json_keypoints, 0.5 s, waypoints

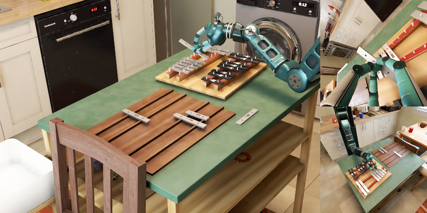R 648 256 132, 64 51 -57, -37 -45 -81, 11, tips 0 10 143, 14 8 152, -13 8 152. Base. Camera -891 1003 802, 82 -31 -48, -38 -92 -5
{"arm": {"points": [571.2, 194.3, 200.8, 653.7, 262.8, 144.6, 642.1, 248.6, 119.1], "thumb": [0.0, 10.1, 142.6], "index": [14.2, 8.2, 152.3], "middle": [-13.3, 7.7, 152.3]}, "base": [0.0, 0.0, 0.000]}

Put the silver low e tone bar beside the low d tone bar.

{"arm": {"points": [673.6, 139.1, 205.6, 740.5, 179.4, 113.5, 721.8, 166.0, 98.2], "thumb": [0.0, 10.2, 142.6], "index": [-10.3, -5.8, 135.8], "middle": [11.6, -7.2, 134.4]}}
